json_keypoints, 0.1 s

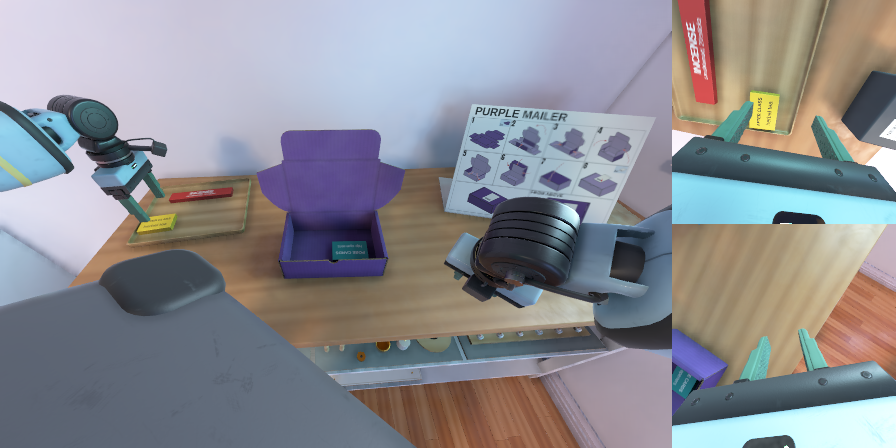R 507 -44 108, 40 -6 -91, -15 -99 0, 40. L 283 666 108, -1 -1 -100, -73 -68 1, 82. Base. Head 34 46. Camera 193 45 476, 58 39 -72, 56 -83 0
{"right": {"points": [459.2, -37.3, 217.5, 511.8, -14.4, 107.9, 503.1, -74.1, 107.8]}, "left": {"points": [283.6, 666.9, 228.0, 244.9, 631.2, 108.6, 320.2, 700.7, 107.4]}, "base": [0.0, 0.0, 0.000], "head": [0.600, 0.800]}

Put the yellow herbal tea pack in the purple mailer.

{"right": {"points": [459.4, -37.2, 216.9, 511.9, -14.3, 107.2, 503.2, -74.0, 107.2]}, "left": {"points": [281.7, 716.3, 210.7, 243.8, 680.7, 91.0, 317.3, 752.2, 90.4]}, "base": [-0.1, 0.1, 0.000], "head": [0.598, 0.800]}
